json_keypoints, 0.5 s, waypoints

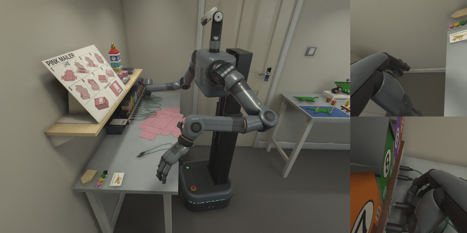R 512 -613 23, 42 -5 -91, -42 -90 -14, 0, tips 17 33 108, 25 54 109, 6 45 63, -14 42 56. L 385 525 175, 0 0 -100, -88 -47 0, 96, tips 17 13 122, 29 -106 123, 6 -107 125, -18 -107 121. Base. Camera 446 1035 743, -13 -85 -51, -99 15 0
{"right": {"points": [461.4, -607.4, 131.7, 515.8, -604.2, 24.3, 507.5, -622.2, 21.4], "thumb": [16.6, 33.3, 107.6], "index": [24.6, 54.2, 109.4], "middle": [5.6, 44.7, 62.8], "ring": [-13.5, 42.5, 56.1]}, "left": {"points": [385.7, 524.5, 294.9, 334.1, 497.7, 174.9, 436.7, 551.8, 174.8], "thumb": [16.9, 12.6, 122.0], "index": [29.1, -106.0, 123.5], "middle": [5.6, -106.9, 124.6], "ring": [-18.0, -107.0, 121.0]}, "base": [0.0, 0.0, 0.000]}

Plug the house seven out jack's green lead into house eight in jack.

{"right": {"points": [465.7, -606.6, 131.3, 521.1, -603.8, 24.4, 512.8, -621.7, 21.6], "thumb": [20.1, 50.4, 99.6], "index": [23.5, 38.9, 98.7], "middle": [5.6, 44.7, 63.8], "ring": [-13.5, 42.5, 57.1]}, "left": {"points": [386.0, 524.4, 294.8, 334.4, 497.6, 174.8, 437.0, 551.7, 174.7]}}
